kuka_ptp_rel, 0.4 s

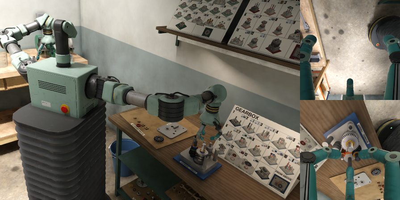R joints 72 117 -76 92 -116 107 32, 149 -699 188, 0 0 -100, 1 100 0, 40, tips 0 -28 136, 24 14 136, -24 14 136. L joints 120 64 -100 87 -129 137 -118, 460 449 321, 0 0 -100, 0 -100 0, 142, tips 0 82 147, 71 -41 147, -71 -41 147. Torso joints 355. Base. Camera -868 -699 842, 86 25 -44, 32 -94 9

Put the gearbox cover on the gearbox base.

R: GRIP(142.1)
R: SET_thumb({thumb_x 0.0, thumb_y -42.5, thumb_z 4.2})
R: SET_index({index_x 35.1, index_y 20.0, index_z 4.3})
R: SET_middle({middle_x -35.6, middle_y 20.7, middle_z 4.3})
